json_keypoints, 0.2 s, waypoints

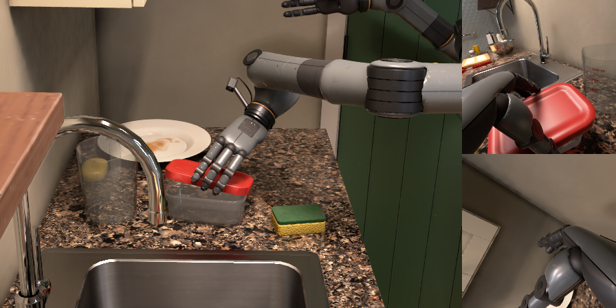R 456 -324 342, 75 66 3, 65 -72 -22, 96, tips 17 -13 122, 29 106 124, 6 107 125, -18 107 121. L 671 128 88, 51 6 -86, -23 -95 -20, 96, tips 17 11 123, 29 -106 124, 6 -104 125, -18 -102 121. Camera 650 1504 722, -1 -92 -39, -100 1 2
{"right": {"points": [366.0, -403.4, 337.8, 417.8, -281.7, 354.4, 493.6, -365.8, 329.1], "thumb": [16.8, -12.7, 121.9], "index": [29.1, 105.9, 123.5], "middle": [5.6, 107.0, 124.6], "ring": [-18.0, 106.8, 121.1]}, "left": {"points": [610.4, 120.8, 191.6, 657.8, 72.9, 76.6, 684.7, 183.2, 100.2], "thumb": [17.3, 10.8, 122.5], "index": [29.0, -105.6, 123.6], "middle": [5.6, -104.1, 124.7], "ring": [-17.5, -101.8, 121.0]}}

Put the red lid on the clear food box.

{"right": {"points": [366.1, -403.4, 337.8, 417.8, -281.7, 354.4, 493.7, -365.7, 329.0]}, "left": {"points": [618.3, 119.1, 191.2, 662.9, 77.8, 75.4, 687.9, 176.7, 96.6], "thumb": [16.8, 3.1, 124.9], "index": [28.2, -100.6, 125.2], "middle": [5.6, -103.3, 124.8], "ring": [-17.5, -100.6, 121.2]}}
